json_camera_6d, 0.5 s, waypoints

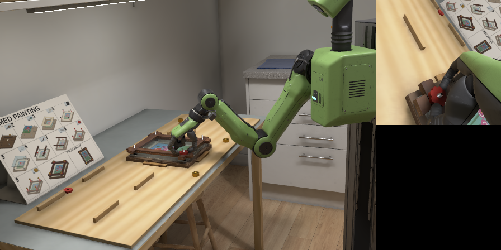R -16 107 1639, 6 93 35, -98 12 -13, 16, tips 17 25 107, 17 67 108, 6 44 65, -10 42 58. Base. Camera 648, -7 -95 -30
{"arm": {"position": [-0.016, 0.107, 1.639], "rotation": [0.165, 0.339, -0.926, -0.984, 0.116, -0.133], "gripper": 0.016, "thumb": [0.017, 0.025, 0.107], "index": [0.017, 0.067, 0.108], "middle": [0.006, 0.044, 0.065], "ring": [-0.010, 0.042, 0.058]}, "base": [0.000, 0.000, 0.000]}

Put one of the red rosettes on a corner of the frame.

{"arm": {"position": [-0.016, 0.107, 1.639], "rotation": [0.202, 0.356, -0.912, -0.977, 0.131, -0.165], "gripper": 0.001, "thumb": [0.017, 0.026, 0.106], "index": [0.018, 0.063, 0.106], "middle": [0.006, 0.044, 0.065], "ring": [-0.010, 0.042, 0.057]}, "base": [0.000, 0.000, 0.000]}
